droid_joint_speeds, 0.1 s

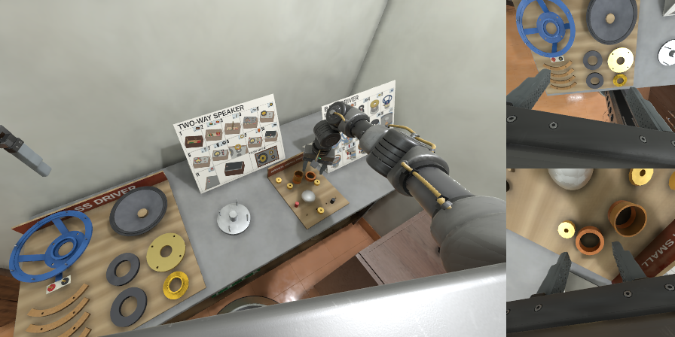R joints 61 24 -62 37 -75 -28 115, 619 -341 61, 2 0 -100, 38 93 0, 60. L joints -28 133 29 117 -65 29 145, 433 418 439, 0 0 -100, 0 -100 0, 110. Torso joints 875. Base. Camera 124 -11 764, 61 -9 -79, -15 -99 0

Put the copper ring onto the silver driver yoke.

[-0.06, -0.11, -0.02, -0.28, 0.20, 0.06, -0.12, 0.45, 0.00, 0.00, 0.00, 0.00, 0.00, 0.00, 0.00, 0.00, 0.000, 0.000, 0.000, 0.00]
